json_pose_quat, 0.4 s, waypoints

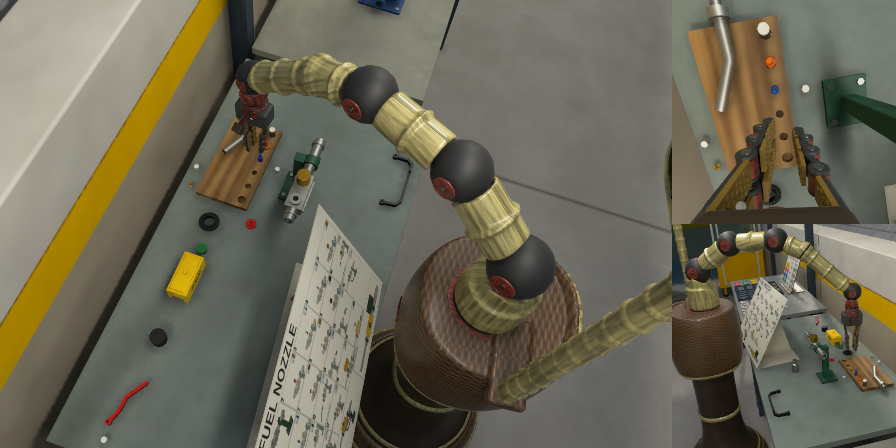R 684 -381 160, -1 1 -100, -98 21 1, 20. Base. Camera 374 526 1556, 2 -46 -89, -97 -23 9
{"arm": {"position": [0.684, -0.381, 0.160], "rotation": [0.001, 0.629, -0.777, -0.007], "gripper": 0.020}, "base": [0.000, 0.000, 0.000]}

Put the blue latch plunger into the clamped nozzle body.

{"arm": {"position": [0.690, -0.431, 0.088], "rotation": [-0.001, 0.792, -0.610, 0.002]}}
